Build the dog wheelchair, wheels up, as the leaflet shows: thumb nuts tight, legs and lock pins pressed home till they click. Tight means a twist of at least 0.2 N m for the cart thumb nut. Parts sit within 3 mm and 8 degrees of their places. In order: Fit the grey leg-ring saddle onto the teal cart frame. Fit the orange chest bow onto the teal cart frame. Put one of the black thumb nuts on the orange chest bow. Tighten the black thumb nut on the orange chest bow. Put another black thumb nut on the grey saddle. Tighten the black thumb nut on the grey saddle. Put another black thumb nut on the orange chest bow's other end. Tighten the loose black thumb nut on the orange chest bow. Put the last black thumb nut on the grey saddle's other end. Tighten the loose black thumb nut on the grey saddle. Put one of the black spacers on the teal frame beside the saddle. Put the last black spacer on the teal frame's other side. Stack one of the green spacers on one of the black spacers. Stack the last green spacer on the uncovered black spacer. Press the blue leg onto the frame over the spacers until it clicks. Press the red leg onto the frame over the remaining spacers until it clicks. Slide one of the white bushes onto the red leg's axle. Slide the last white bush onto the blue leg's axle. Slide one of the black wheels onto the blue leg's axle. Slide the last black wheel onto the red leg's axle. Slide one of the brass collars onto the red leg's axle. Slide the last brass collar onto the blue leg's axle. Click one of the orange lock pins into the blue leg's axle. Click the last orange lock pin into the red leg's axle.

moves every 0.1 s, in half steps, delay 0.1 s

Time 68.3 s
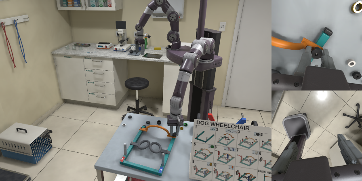C526 R503642734501600500452500588094e546531724 L553713527499600499599501488031e578605568

L500500500500522500500
L501484502
L503474503501492502500
L503480503501452502500
L501492502500412500500
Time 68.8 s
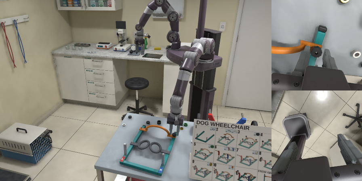C526 R503642734501600500452500588094e546531724 L553711527499600500597501477032e578603567

L501498502500396500500
L500500500502392499500
L502500499502392499500
L502498501500394500500
L503498503500392500500
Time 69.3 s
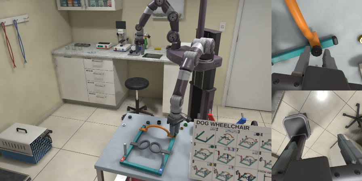C526 R503642734501600500452500588094e546531724 L553711527499600499572501569032e578602568

L501498504502392499500
L501498502502392499500
L500498500502392499500
L502498501500392500500
L502498501500392500500
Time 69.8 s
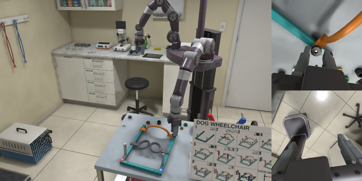C526 R503642734501600500452500588094e546531724 L553711527499600500477500597032e578602568

L501498502502392501500
L501498502502392501500
L502498501500392500500
L502498501500392500500
L501498502500392500500
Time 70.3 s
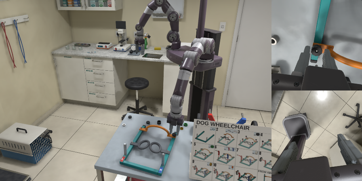C526 R503642734501600500452500588094e546531724 L553711527499600499404499528032e579602568

L500498500502392499500
L500496500502394501500
L502498501500392500500
L502498501500392500500
L501498502500394500500
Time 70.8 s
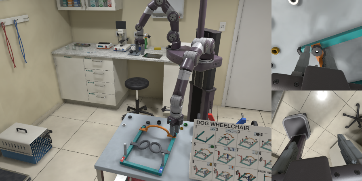C526 R503642734501600500452500588094e546531724 L553711527499600499435499424032e579602568

L501498502500392500500
L501498502500392500500
L502498501501392502500
L502498501501400502500
L501498502500438500500
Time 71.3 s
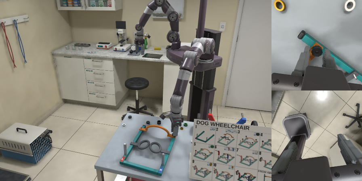C526 R503642734501600500452500588094e546531724 L553711527498600499521500402032e579602568

hold
L500498500500498500500
hold
L502498501
hold
L501510502
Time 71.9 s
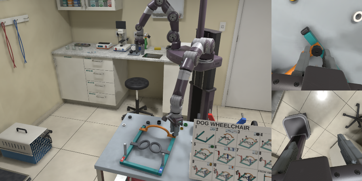C526 R503642734501600500452500588094e546531724 L553711527499600499538500408032e579602568

L501520502500500500468
L501514502
hold
hold
L501504502500508500500
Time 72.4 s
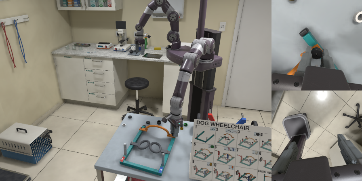C526 R504642734501600500452500588094e546531724 L553714527499600499538500408025e579605568

L501504502500546500500
L501504502498588501500
L501504502498606501500
L501504502500610500500
L501504504500610500500
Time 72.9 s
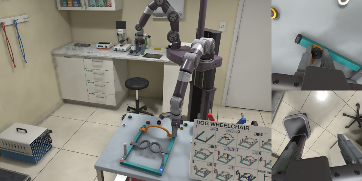C526 R504642734501600500452500588094e546531724 L553714527499600499485499401025e579605568

L501504504498610501500
L501504504498608501500
L501504504498610501500
L501504504500610500500
L501504504500608500500
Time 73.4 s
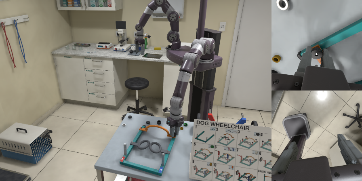C526 R504642734501600500452500588094e546531724 L553714527499600499404499474025e579606568

L501504504498610501500
L501504504498610501500
L501504504500610500500
L501504504500610500500
L503504503500610500500
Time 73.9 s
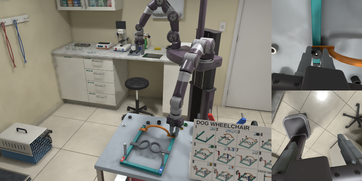C526 R504642734501600500452500588094e546531724 L553714527499600499429499570025e579606568

L503504503500610500500
L503504503498610501500
L503504503498604501500
L503504503499584498500
L503502503499562498500
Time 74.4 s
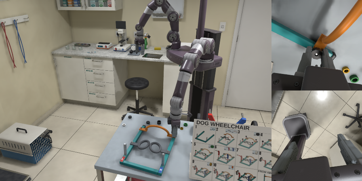C526 R503642734501600500452500588094e546531724 L552714527498600500520501598024e579606568

L503502503500550500500
L503502503498548501500
L503502503498548501500
L503502503498548501500
L502502501498550501500
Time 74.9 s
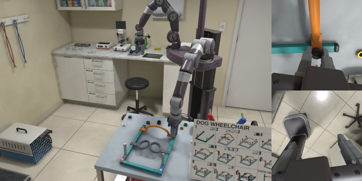C526 R503642734501600500452500588094e546531724 L553714527499600500560501580024e579606568

L502502501498550501500
L502502501498548501500
L502502501498550501500
L502502501498550501500
L502502501498548501500
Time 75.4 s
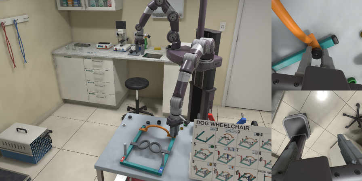C526 R503642734501600500452500588094e546531724 L553714527499600500589501545024e579606568

L502502501498536501500
L502502501498524501500
L502502501500520500500
L502502501500520500500
L502498499500494500500
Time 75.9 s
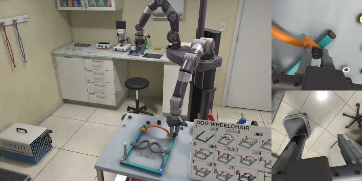C526 R503642734501600500452500588094e546531724 L553714527499600500599501516024e579606568

L502498499500488500500
hold
hold
hold
L501498502500498500510
L501498502500498500506
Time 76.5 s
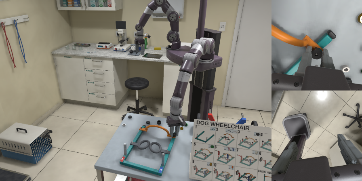C526 R503642734501600500452500588094e546531724 L553714527499600500598501520024e579606568

hold
L502498501
L502490501
L502468501498496501500
L496448507500484500515
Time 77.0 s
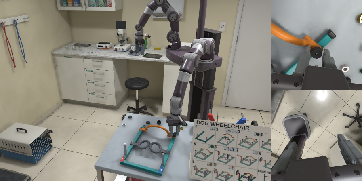C526 R503642734501600500452500588094e546531724 L553712527499600499598501521030e579605568

L485442521502464499500
L474448533502446499500
L465458542500432500500
L461468549502426499500
L461476549502424499500
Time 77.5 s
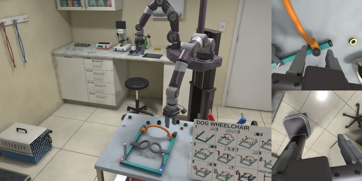C526 R503642734501600500452500588094e546531724 L545699536499600499573502568045e574589573

L462482547502424499500
L465488544502424499500
L465490544502424499500
L465494544502424499500
L465498542502422499500
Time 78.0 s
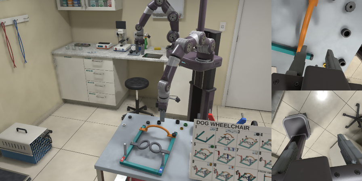C526 R503642734501600500452500588094e546531724 L535696547500600499516501599045e568586579

L465502542500424500500
L465508542500424500500
L467514543502424499500
L466520541500424500500
L466526541500424500500
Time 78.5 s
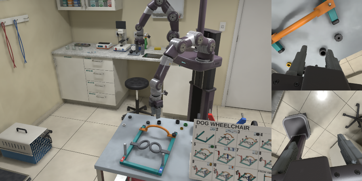C526 R503642734501600500452500588094e546531724 L525698559501600500446500584045e561587586

L466534541500424500500
L466542541500430500500
L469542536501440502500
L477532528499456502500
L485522521499472502500
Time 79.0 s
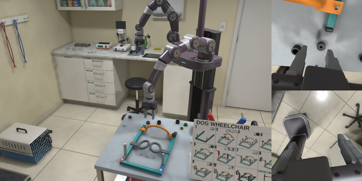C526 R503642734501600500452500588094e546531724 L515709569501600500406501534045e554598593

L491512513501486502500
L496506507501494502500
hold
L502500499500500500500
L502498499
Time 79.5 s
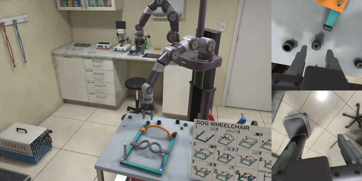C526 R503642734501600500452500588094e546531724 L513712572500600500403500524045e553602595

hold
hold
L503514497
L503530497499500502500
L504532499
L502526499
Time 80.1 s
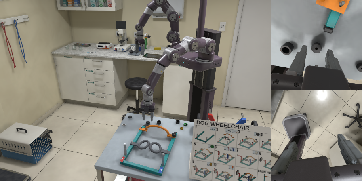C526 R503642734501600500452500588094e546531724 L513715571500600500403500524045e553605595

L502520499
L502514501
L502506501
hold
hold
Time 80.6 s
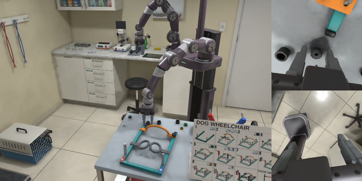C526 R503642734501600500452500588094e546531724 L513721571500600500403500524045e553611595

L502498499500502500460
L502498499500502500460
L502498499500500500469
hold
hold
hold
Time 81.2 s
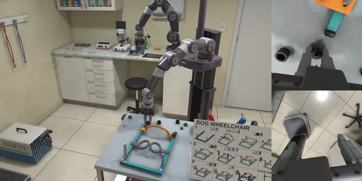C526 R503642734501600500452500588094e546531724 L513720571500600500403500525025e553611595

L502476501500496500500
L506456498500492500500
L516452489502486499500
L527458477501474498500
L545468461503458495500
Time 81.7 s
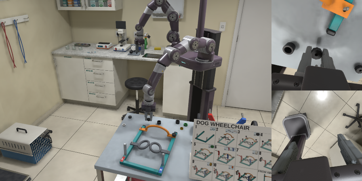C526 R503642734501600500452501588094e546531724 L515712569500600500401500516025e554603594

L561480446505446490500
L568484442508438485500
L567484444507432483500
L562484448507432481500
L558484449505432482500
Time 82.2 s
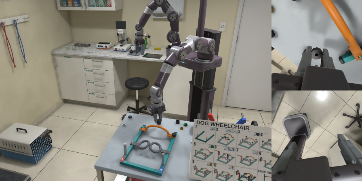C526 R503642734501600500452500588094e546531724 L533706554510599510412513455025e563600581

L558486451502430485500
L556486452498430488500
L555486448491432492500
L555486446486432496500
L553486447484432501500
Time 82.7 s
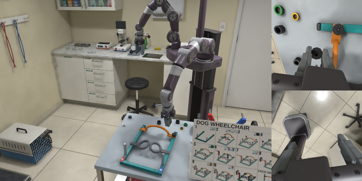C526 R503642734501600500452500588094e546531724 L547703541511598515455518413025e571600573

L552486445480432504500
L557484441481432506500
L561482438483434505500
L561484438486442502500
L556486443492452500500
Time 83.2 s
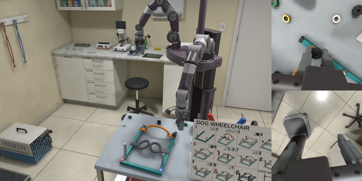C526 R504642734501600500452500588094e546531724 L563700524501600502517502402025e583592566

L542488458496468501500
L528490475498482501500
L517494487498490499500
L509496495499496498500
L504496499500498500500
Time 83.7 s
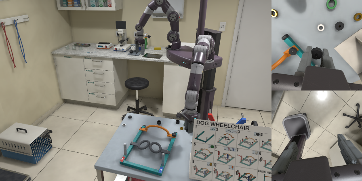C526 R504642734501600500452500588094e546531724 L571698515500600500540500408025e591592562

hold
hold
hold
B503500497
B513501489
B526501477
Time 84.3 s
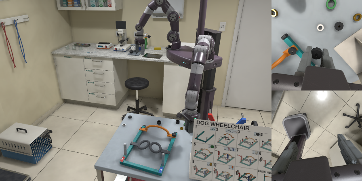C526 R504642734501600500453500588094e545531723 L570697515500600500539500408025e587593561

B538501467
B547501459
B552501454
B554501453
B551501456
